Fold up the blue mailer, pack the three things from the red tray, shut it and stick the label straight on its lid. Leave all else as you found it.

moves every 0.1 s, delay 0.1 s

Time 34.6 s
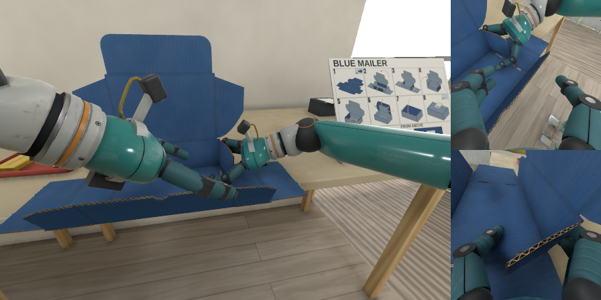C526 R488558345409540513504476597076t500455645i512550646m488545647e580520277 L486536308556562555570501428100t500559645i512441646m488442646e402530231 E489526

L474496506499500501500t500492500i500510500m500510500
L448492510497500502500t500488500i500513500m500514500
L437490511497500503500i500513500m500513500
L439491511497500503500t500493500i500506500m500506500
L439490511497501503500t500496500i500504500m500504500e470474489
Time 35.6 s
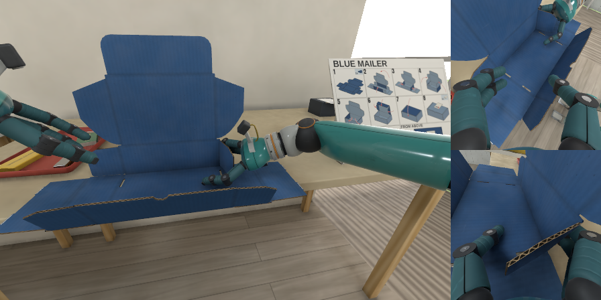C526 R488558345409540513504476597076t500455645i512550646m488545647e580520277 L432530320551571548568501427069t500545646i512460646m488460646e377509225 E489526

L459519537500502500500
L462521537500503501500
L471525535500503501500
L481529532
L497531524
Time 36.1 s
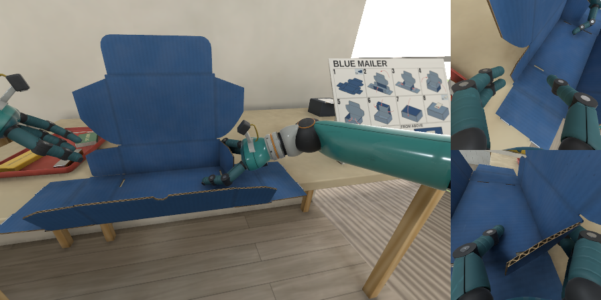C526 R488558345409540513504476597076t500455645i512550646m488545647e580520277 L415542338554571545564500423070t500544646i512457646m488458646e384507238 E489526

L511530517
L523521511
L527512504
L520505488
L510502473500500500500e488512474
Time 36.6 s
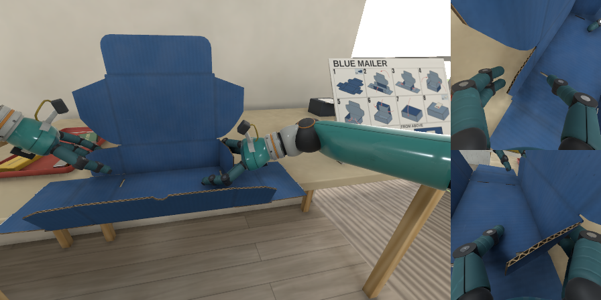C526 R488558345409540513504476597076t500455645i512550646m488545647e580520276 L425551341554571546564501423070t500544646i512457646m488458646e389512240 E489526

L508499467e486512469
L515499469
L523500475
L530501482i500502500
L533501492499498499500
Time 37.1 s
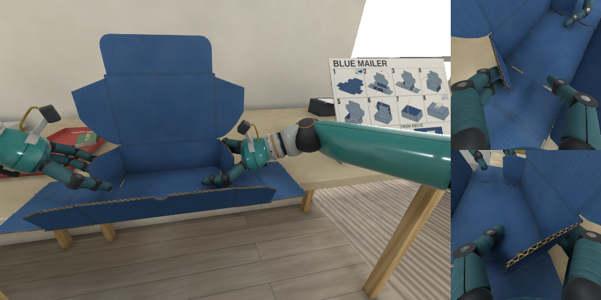C526 R488558345409540513504476597076t500455645i512550646m488545647e580520277 L435550326553571546565501424072t500544646i512454646m488457646e384516228 E489526

L536501502499495499500i500505500
L535500512500492500500
L531501519500490500500i500505501
L525502525500490500500
L518500526500492500500
